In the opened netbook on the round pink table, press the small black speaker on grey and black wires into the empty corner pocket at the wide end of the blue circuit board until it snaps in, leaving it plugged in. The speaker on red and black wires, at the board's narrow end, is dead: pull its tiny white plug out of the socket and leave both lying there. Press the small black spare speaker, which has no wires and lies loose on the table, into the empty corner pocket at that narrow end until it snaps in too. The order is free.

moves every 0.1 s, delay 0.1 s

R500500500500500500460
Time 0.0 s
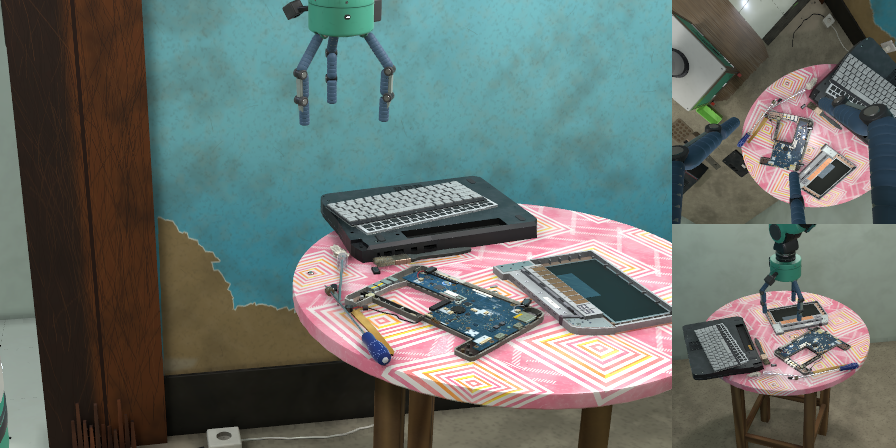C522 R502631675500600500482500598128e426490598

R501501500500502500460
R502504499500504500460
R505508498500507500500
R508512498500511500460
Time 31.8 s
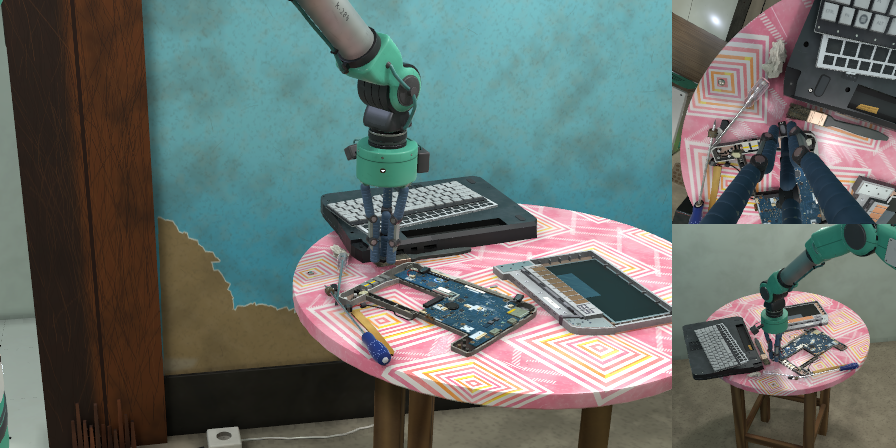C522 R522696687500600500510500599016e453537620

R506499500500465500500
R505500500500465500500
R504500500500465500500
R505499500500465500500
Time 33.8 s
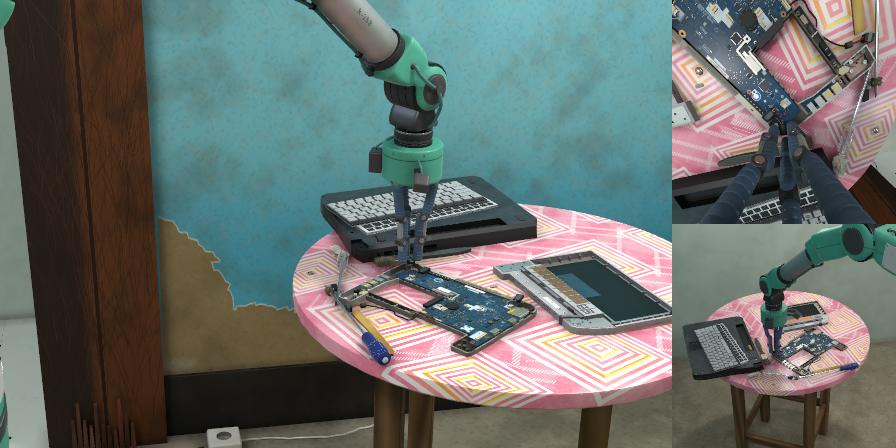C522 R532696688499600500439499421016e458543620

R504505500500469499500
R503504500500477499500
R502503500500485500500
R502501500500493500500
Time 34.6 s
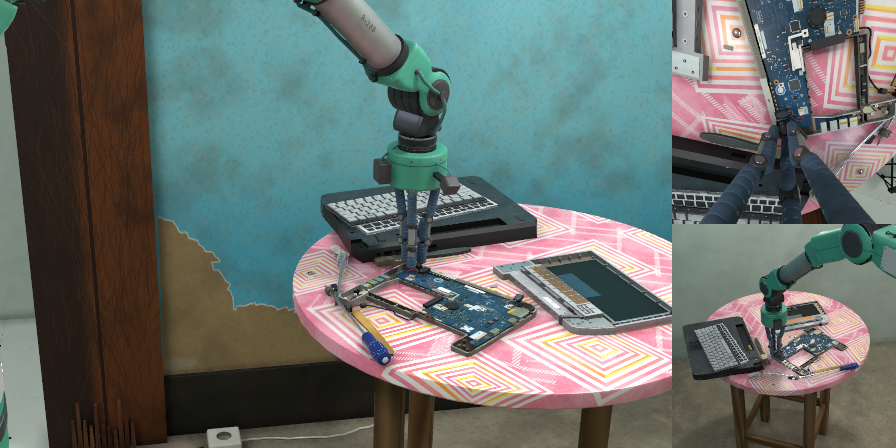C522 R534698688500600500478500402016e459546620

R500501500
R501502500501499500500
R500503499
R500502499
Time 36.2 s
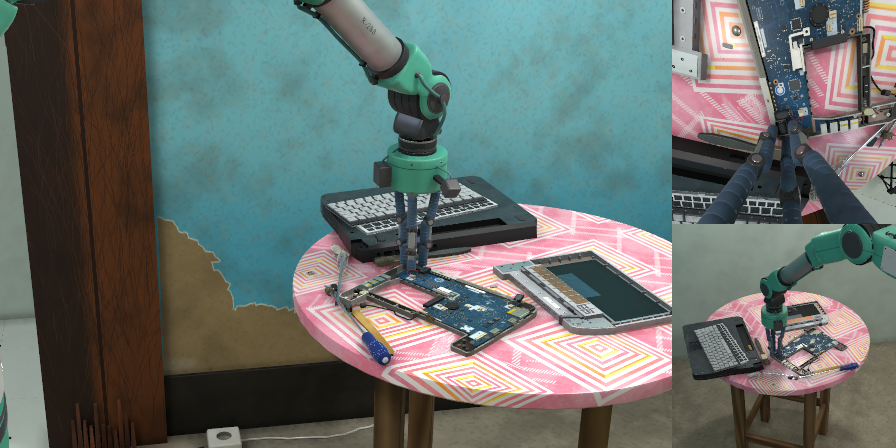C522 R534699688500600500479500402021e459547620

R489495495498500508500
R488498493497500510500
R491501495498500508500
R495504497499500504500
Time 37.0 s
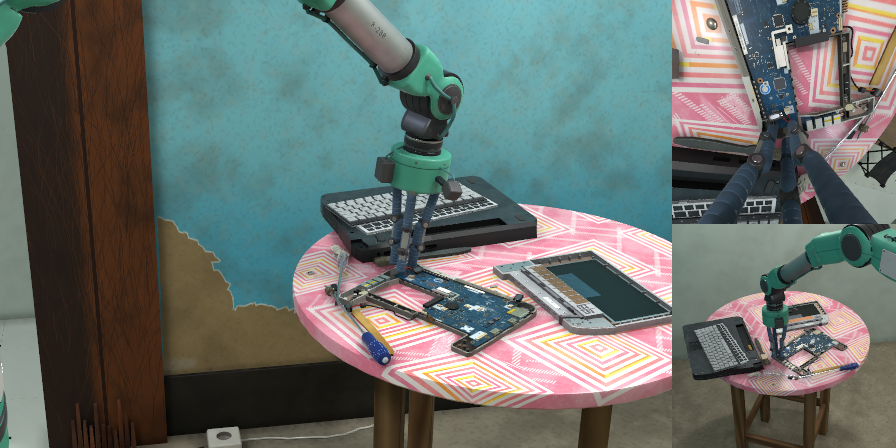C522 R530698685487599496479494402020e462550620

hold
hold
hold
R497504499
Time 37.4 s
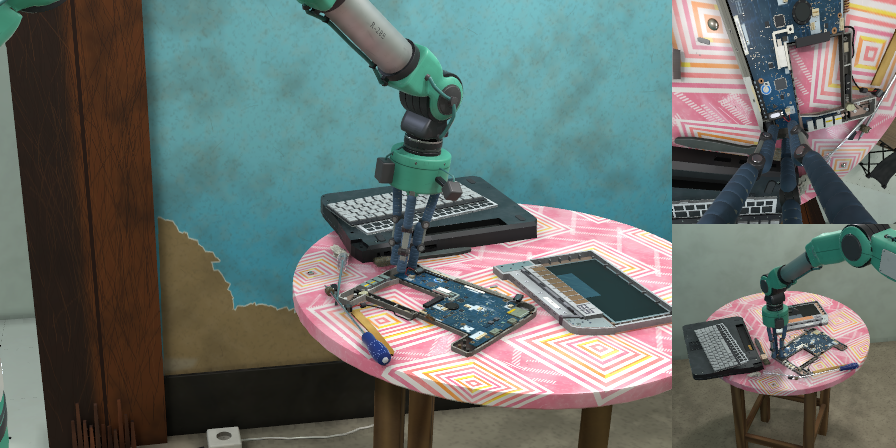C522 R530698685488599496479494402020e462550620

R497500499
R498494498500499500500
R499487496501497498494
R499484494502494495500
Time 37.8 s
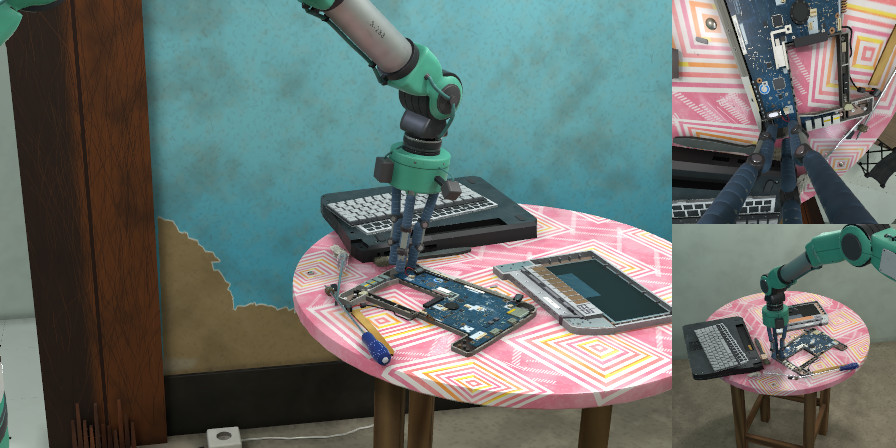C522 R529698685488599496480494402021e461548620

R500487492503493492500
R499492493502493492500
R499494495501495494500
R500497498501497497500
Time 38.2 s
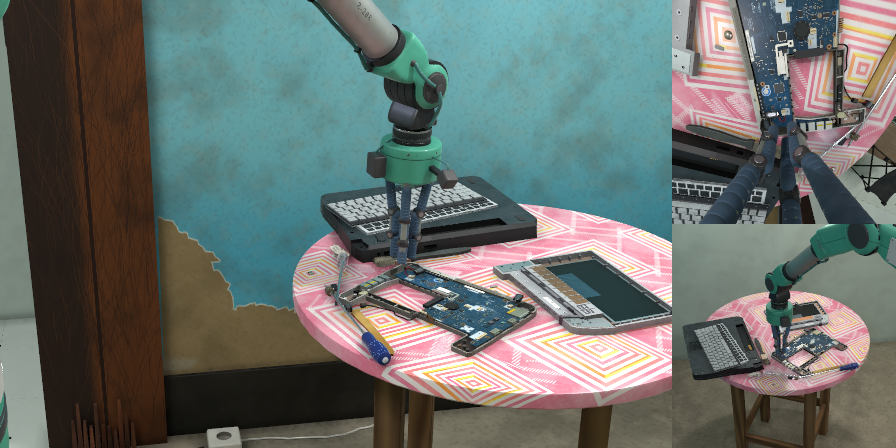C522 R529693682497600500489499401015e457538616

hold
hold
hold
hold
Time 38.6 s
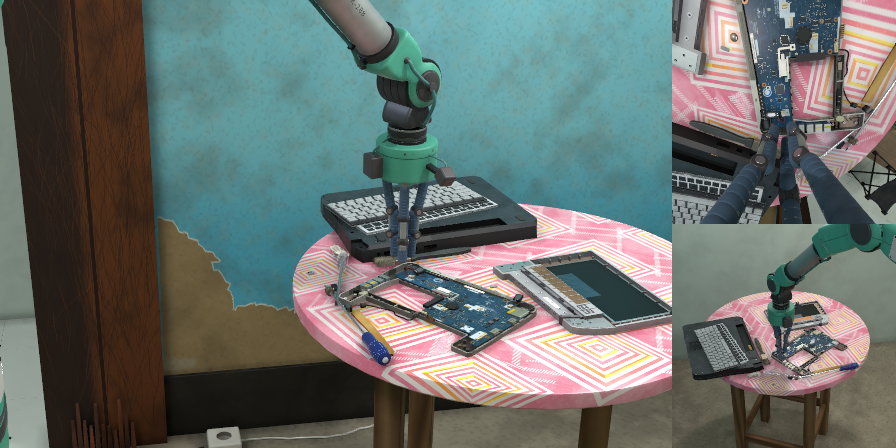C522 R529692681500600501491501400015e456536616

hold
hold
R505502500500495500508
R511504501500488500500
R518508502500480500500
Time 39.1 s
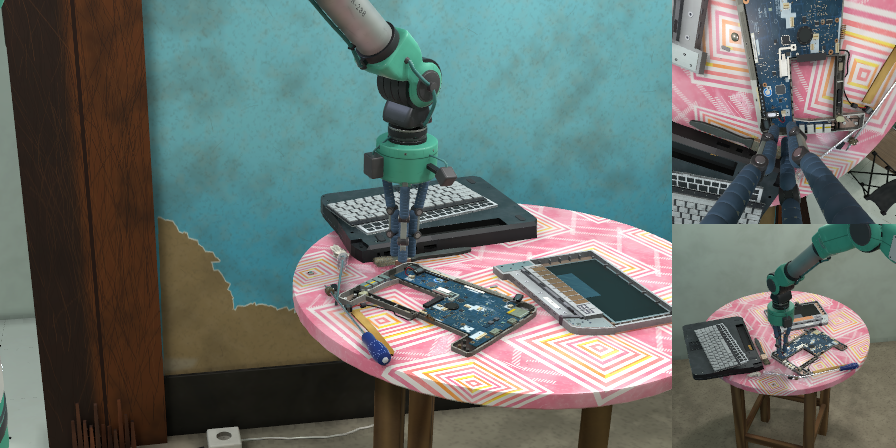C522 R530692682500600500494500400015e457537616

R520510502500476500500
R516512501500481500500
R510511501500489499500
R504508501500495499500
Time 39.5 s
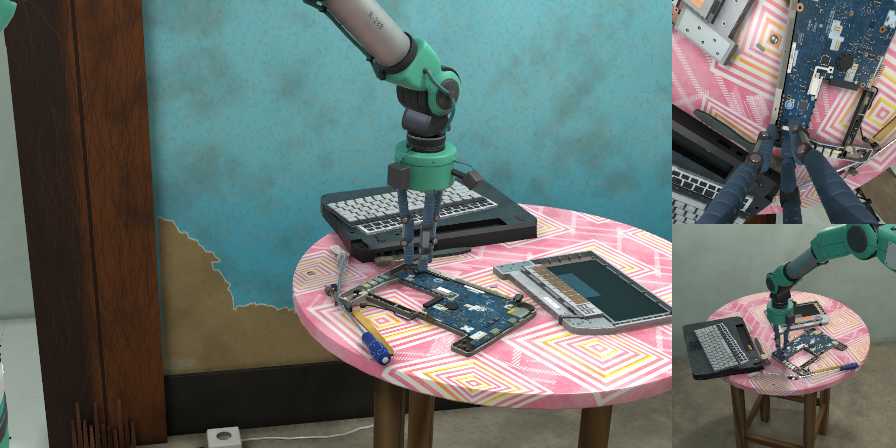C522 R537696683499600500523500403023e461544617

R501504501500498499488
R500501500
hold
hold
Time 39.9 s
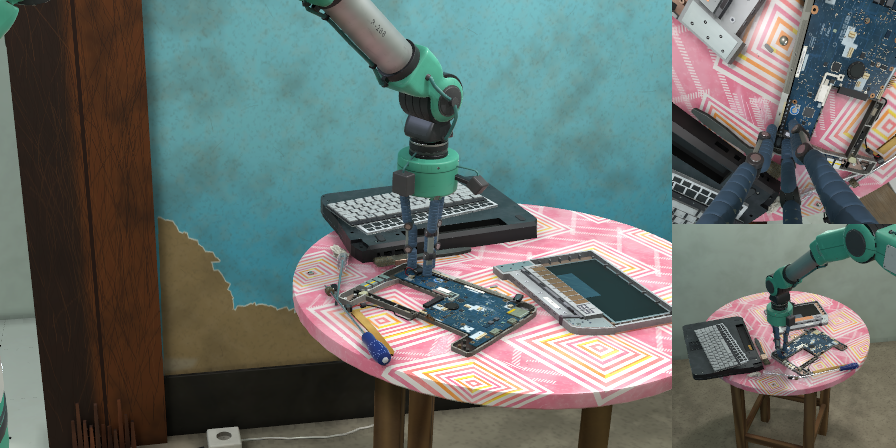C522 R538699683500600500528500404021e462546617

hold
hold
R499500500500500500494
hold
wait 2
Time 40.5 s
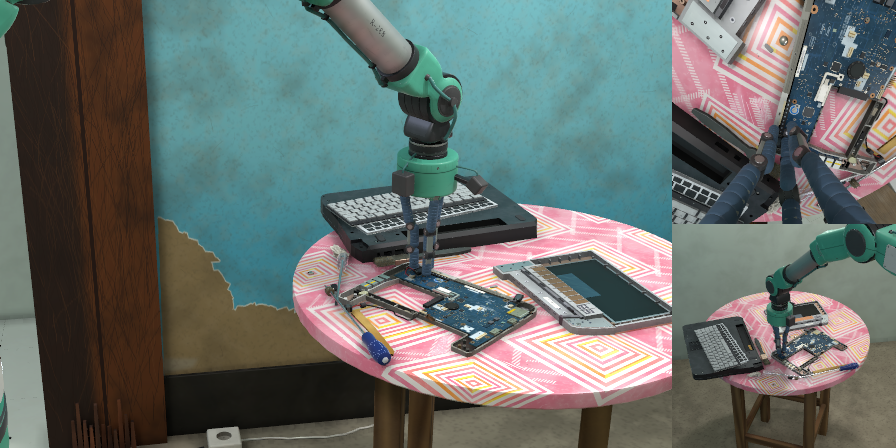C522 R538699683500600500527500404016e461546617

R500499500
R500498501500499500500
R501497505500496500500
R501497508500492500500
R501499510500491500500
R501501510500491500500
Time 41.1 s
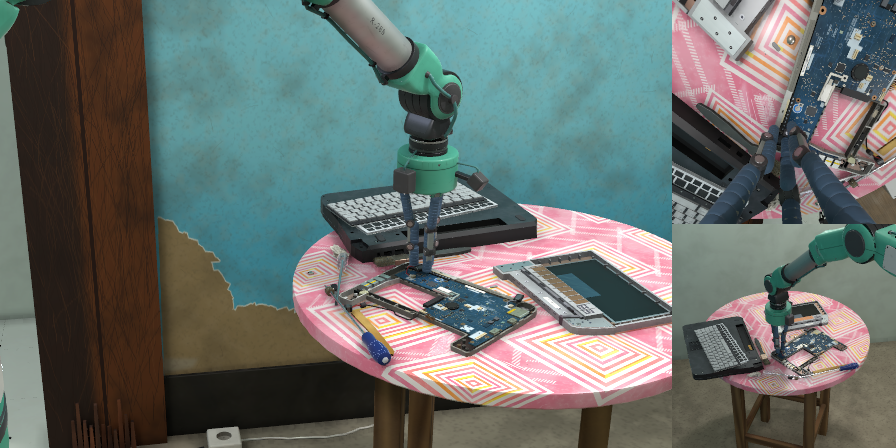C522 R538698685500600500533500406016e461547618

R501501507500494500500
R501501503
R500501500501499500500
hold
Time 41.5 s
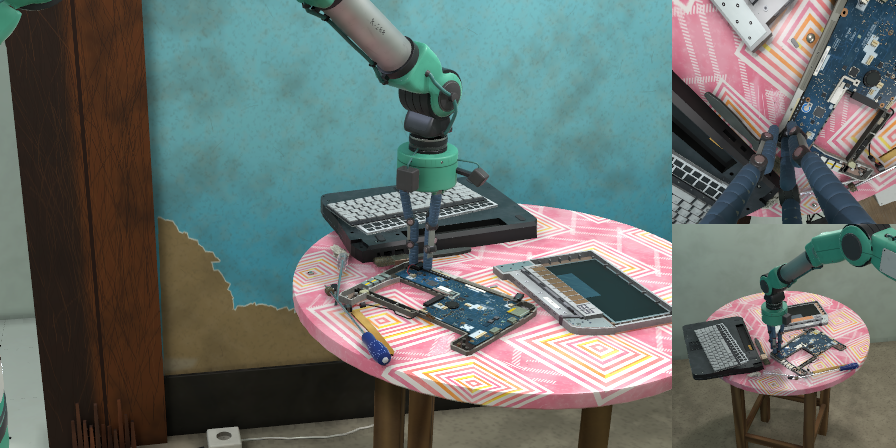C522 R538698688500600499541499409016e461549620

hold
R500501500500500500510
R500501500500500500505
hold
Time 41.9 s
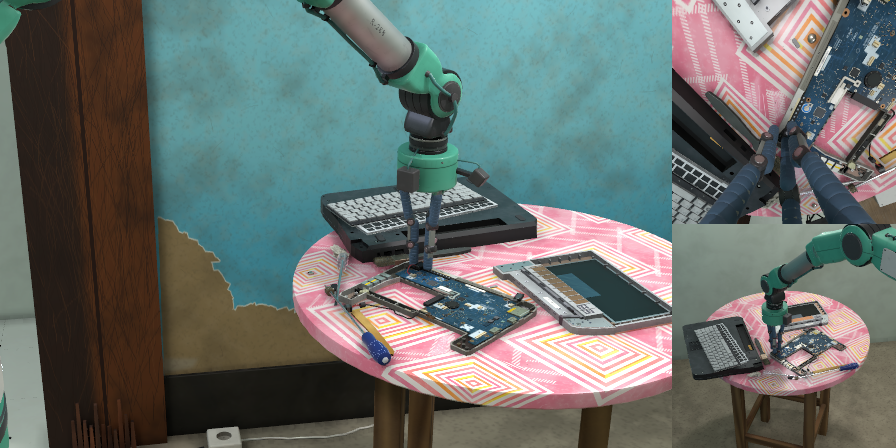C522 R538698688500600500542500409016e461549619

hold
hold
R499496499500501500500
R498494499500503500500
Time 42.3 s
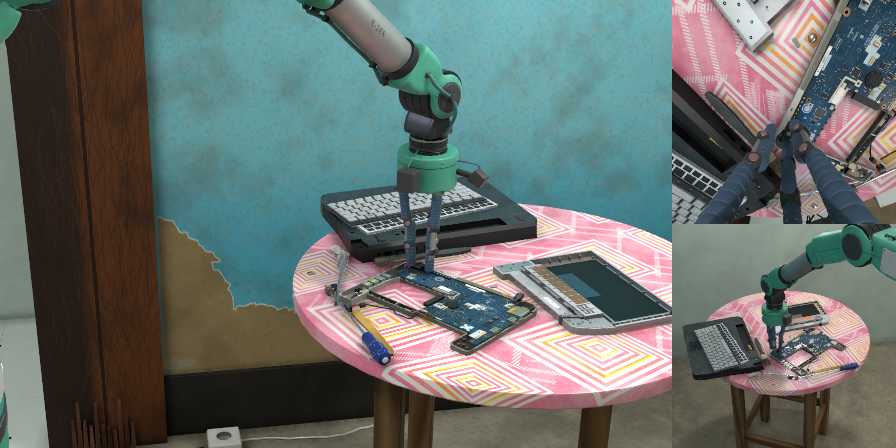C522 R538698688500600500542500409026e461549619

R494490496500510500500
R489488493500518500500
R483488489500525500493
R480490488500530500500
